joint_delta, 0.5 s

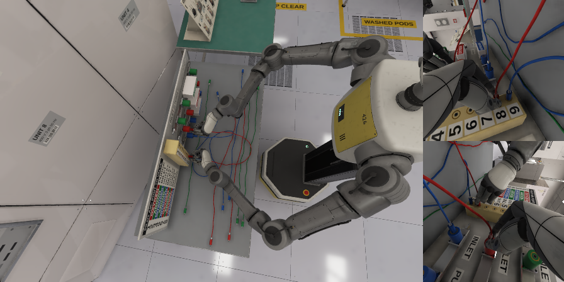R joints 54 31 -73 87 3 -26 -4, 764 29 934, 86 1 -50, -1 100 0, 2, tips 17 39 135, 17 65 137, 7 48 68, -11 47 60. L joints 40 43 -66 78 -14 -2 4, 764 161 844, 87 0 -50, 0 100 0, 2, tips 16 -38 135, 17 -64 137, 7 -49 68, -11 -46 60. Torso joints 768. Base. Camera 546 369 1877, 12 -29 -95, -98 -16 -7

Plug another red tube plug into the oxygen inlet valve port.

R499500500499499499500508t499493500i498506499m500498503r500499504 L499500500500500500500509t499507500i499493499m500500503r500502505 B500500500
